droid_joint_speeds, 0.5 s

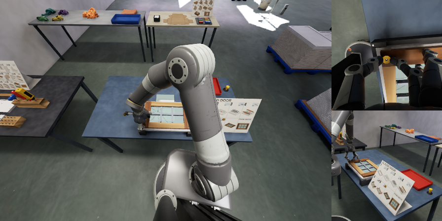R joints -33 37 26 114 -38 41 66, 342 407 922, 1 1 -100, 100 3 1, 17, tips 0 -22 175, 30 101 174, 0 18 177, -30 100 174. Torso joints 825. Base. Head 11 57. Camera 9 170 1681, 53 11 -84, 19 -98 0

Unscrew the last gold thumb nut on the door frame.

[0.32, 0.14, 0.41, -0.01, -0.46, 0.19, -1.84, 1.00, 0.000, -0.006, 0.004, 0.000, -0.003, 0.003, 0.000, 0.004, 0.005, 0.000, 0.000, 0.000, -0.002, 0.000, 0.000, 0.000, 0.00, 0.00]
